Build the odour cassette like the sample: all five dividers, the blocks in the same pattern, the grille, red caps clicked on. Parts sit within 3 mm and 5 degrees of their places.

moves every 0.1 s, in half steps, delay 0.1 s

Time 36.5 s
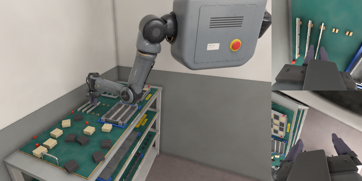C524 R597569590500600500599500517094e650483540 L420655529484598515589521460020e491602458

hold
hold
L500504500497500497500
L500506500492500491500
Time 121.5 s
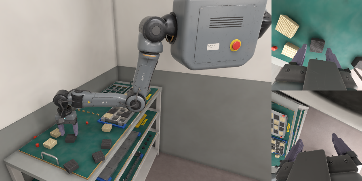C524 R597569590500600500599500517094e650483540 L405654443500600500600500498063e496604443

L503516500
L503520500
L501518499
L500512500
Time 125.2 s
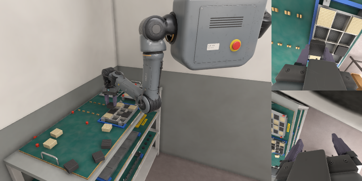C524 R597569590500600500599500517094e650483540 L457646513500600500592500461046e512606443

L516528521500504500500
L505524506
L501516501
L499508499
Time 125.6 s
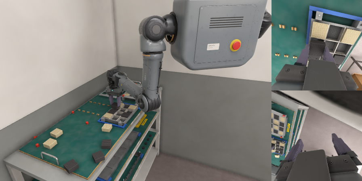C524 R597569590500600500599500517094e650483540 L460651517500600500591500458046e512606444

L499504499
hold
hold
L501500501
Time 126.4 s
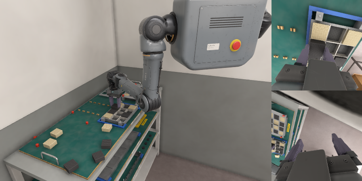C524 R597569590500600500599500517094e650483540 L460653518500600500591500458046e513606444

L501526499
L500518500
hold
hold
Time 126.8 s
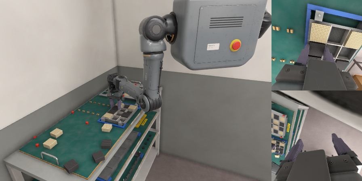C524 R597569590500600500599500517094e650483540 L461657517500600500591500458046e513606444

hold
L500500500500500500510
L500500500500500500509
hold
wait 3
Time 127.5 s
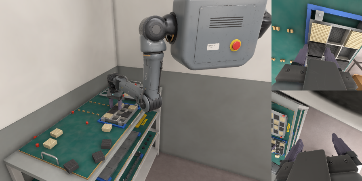C524 R597569590500600500599500517094e650483540 L461657517500600500591500458055e513606444

L500498500500500500508
L500488500
L497476497
L491466484500496500500
L485462468500490500500
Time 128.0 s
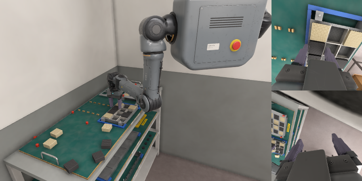C524 R597569590500600500599500517094e650483540 L460655517500600500591500458055e513606444

L476472443500482500500
L466486423500476500500
L460496410500474500500e517498468
L457500407500472500500e519496473
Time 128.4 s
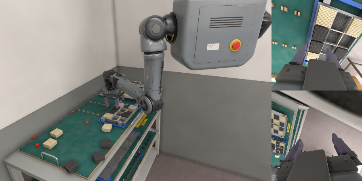C524 R597569590500600500599500517094e650483540 L455649505500600500595500470063e515606439

L457500407500472500500e518496481
L457500407500472500500
L457500407499472501500
L457500407497472500500
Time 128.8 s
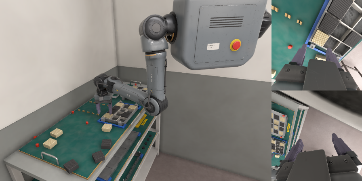C524 R597569590500600500599500517094e650483540 L446649485500600501600500491063e520605435

L458500404499472499500
L459500405500472500500
L463500404499472501500
L469500405499472501500
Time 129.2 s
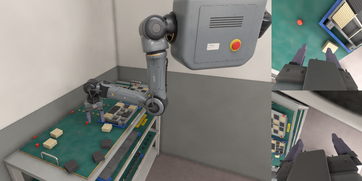C524 R597569590500600500599500517094e650483540 L435649461500600501599500516063e520606436

L473500401499470501500
L478500399500470500500
L481500400500472500500
L481500400497472500500
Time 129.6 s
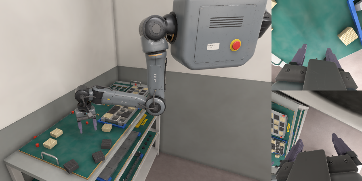C524 R597569590500600500599500517094e650483540 L430649442500600501594500535063e519606437

L479500398497470500500
L479500398500470500500
L481500400500470500500
L480500402499472501500
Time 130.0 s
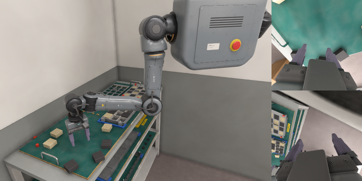C524 R597569590500600500599500517094e650483540 L426649419500600501583500555063e513606436

L482502407497474500500
L485504420499476499500
L489506446500484500500
L493506471499492501500
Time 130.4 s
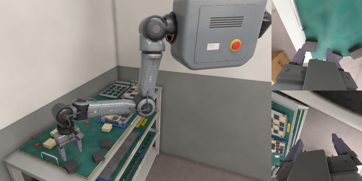C524 R597569590500600500599500517094e650483540 L422649399500600500571499571063e504604432

L498504491
L500502497
hold
hold
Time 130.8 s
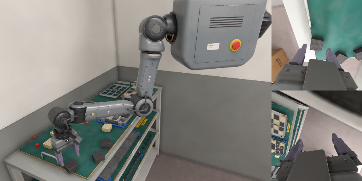C524 R597569590500600500599500517094e650483540 L421650395500600500568500573063e502604432

L500508500
L500518500
L501530499
L501536499
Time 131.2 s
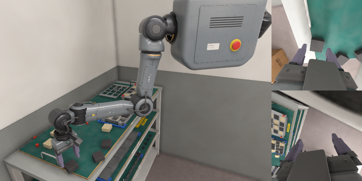C524 R597569590500600500599500517094e650483540 L421654395500600500568500573063e502604433

L500528500
L500516500
L500508500
hold
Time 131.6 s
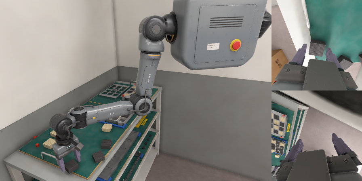C524 R597569590500600500599500517094e650483540 L421658395500600500568500573063e501604435

hold
L500500500500500500478
hold
hold
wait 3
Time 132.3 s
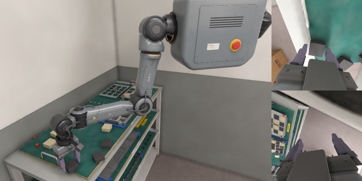C524 R597569590500600500599500517094e650483540 L421658395500600500568500573047e501604435

hold
hold
L500500500500500500493
L500500500500500500504
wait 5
L500486500
L500472500
L502456506500502500500
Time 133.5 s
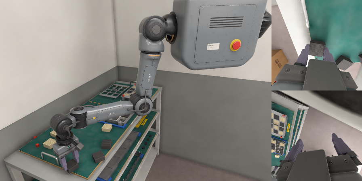C524 R597569590500600500599500517094e650483540 L422656395500600500568500573046e502604434

L503446516500506500500e511500477
L509454540501512499500
L513470566501520499500
L519486588500526500500
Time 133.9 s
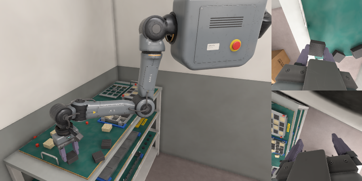C524 R597569590500600500599500517094e650483540 L422647399500600500572500570046e505604431

L520496598500528500500
L521500602501530499500
L521500602501530499500
L521500602500530500500
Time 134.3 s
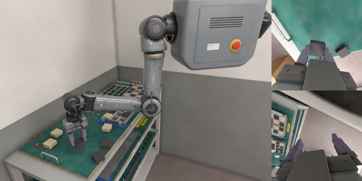C524 R597569590500600500599500517094e650483540 L427645420500600500585500553046e513606433

L521502602501530501500
L519500600503530500500
L521500602501528499500e510498499
L522500601500528500500e505498493
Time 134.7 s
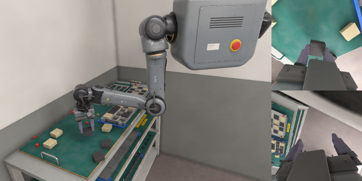C524 R597569590500600500599500517094e650483540 L431645443500600500595500532046e519606435

L525500598500530500500e503500497
L537500593501528499500e510500499
L549500585501528499500e516498494
L564500575500526500500
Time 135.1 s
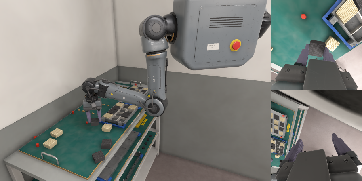C524 R597569590500600500599500517094e650483540 L439645467500600499600500508046e521605433

L574500568500524500500
L580500566501524499500
L579500569501526499500
L578500567501526499500
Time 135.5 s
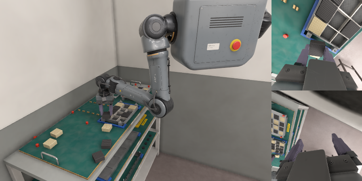C524 R597569590500600500599500517094e650483540 L456645482500600499599500489046e526604427

L578500567501524499500
L578500567501524499500
L575500567500524500500
L567504558500522500500
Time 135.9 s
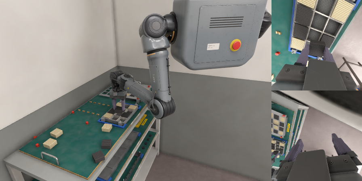C524 R597569590500600500599500517094e650483540 L471645495500600500596500472046e525603424

L555512547501518499500
L536522532501512499500
L517528517
L505524506500502500500
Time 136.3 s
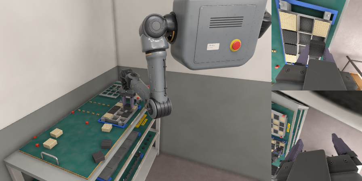C524 R597569590500600500599500517094e650483540 L484649506500600500591500459046e522604425

L501516501
L500508500
hold
L499500499
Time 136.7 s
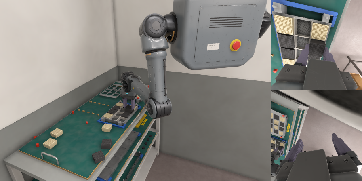C524 R597569590500600500599500517094e650483540 L484652507500600500591500458046e522604425

hold
hold
L499502499
L499504499
L500508500
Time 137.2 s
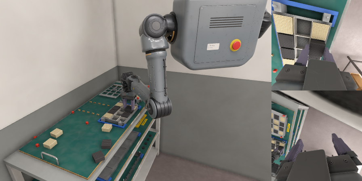C524 R597569590500600500599500517094e650483540 L484652506500600500591500458046e522604425

L500512500
L500520500
L500526500
L500518500
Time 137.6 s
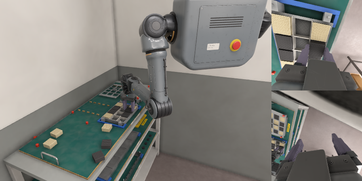C524 R597569590500600500599500517094e650483540 L484656506500600500591500458046e523604425

hold
hold
L500500500500500500510
L500500500500500500509
hold
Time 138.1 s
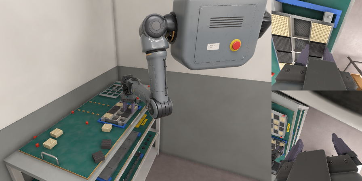C524 R597569590500600500599500517094e650483540 L484658506500600500591500458046e523604425

hold
L500498500500500500508
L500488500
L497476500
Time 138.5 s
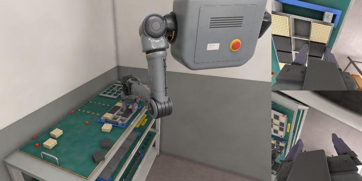C524 R597569590500600500599500517094e650483540 L484657506500600500591500458056e523604425

L485466492500494500500
L470462484500488500500
L448472474500478500500
L430486466500470500500
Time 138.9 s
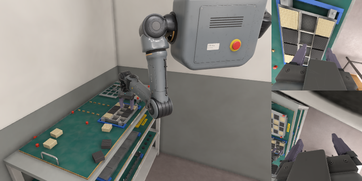C524 R597569590500600500599500517094e650483540 L479650504500600500593500464063e523604425

L417496461500466500500
L415500458500464500500
L415500458500464500500
L415500458499464501500
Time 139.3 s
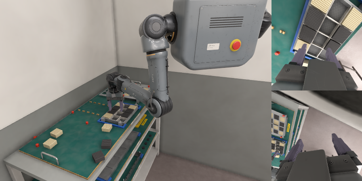C524 R597569590500600500599500517094e650483540 L459649494501600500600499494063e523605432

L413500457499464501500
L413498457499464501500
L415500458500464500500
L413500459501464501500
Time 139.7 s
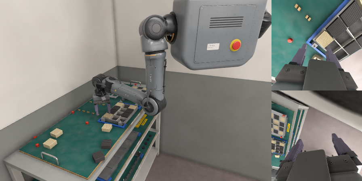C524 R597569590500600500599500517094e650483540 L442649486501600500598499518063e518606436

L415500458500464503500
L413498457499466501500
L413498457500466503500
L413500459500464503500
